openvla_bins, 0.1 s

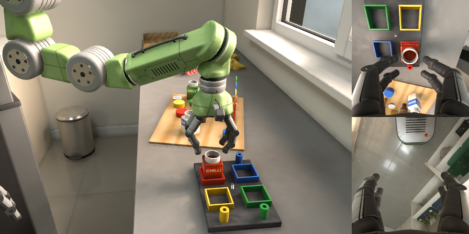R -343 182 476, 2 89 46, 77 -31 56, 126, tips 18 -74 147, 18 74 147, -18 74 147, -18 -74 147. L 87 69 739, 3 89 45, -100 5 -5, 51, tips 18 33 147, 18 -33 147, -18 -33 147, -18 33 146. Base. Camera 508, -2 -89 -46

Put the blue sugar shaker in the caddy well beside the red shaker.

128 128 128 128 128 128 255 128 128 128 128 128 128 128 128 128 128 128 128 125 115 140 128 140 134 116 128 128 128 128 128 128 128 128 128 128 128 128 128 128 128
